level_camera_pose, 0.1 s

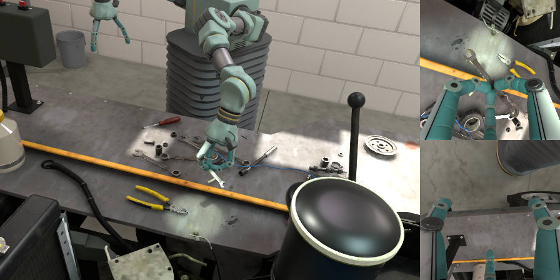R -348 590 1375, 0 100 0, 65 0 -76, 142, tips 0 -82 147, 71 41 147, -71 41 147. L 58 699 797, -24 93 -29, -71 -37 -60, 4, tips 0 16 133, 6 -4 132, -7 -3 132. Camera 796, 5 60 80, 100 -9 0
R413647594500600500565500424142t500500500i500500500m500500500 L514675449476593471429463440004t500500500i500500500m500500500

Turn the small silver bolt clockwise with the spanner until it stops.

L508675445465587465424452457000t500496497i496502497m503501498
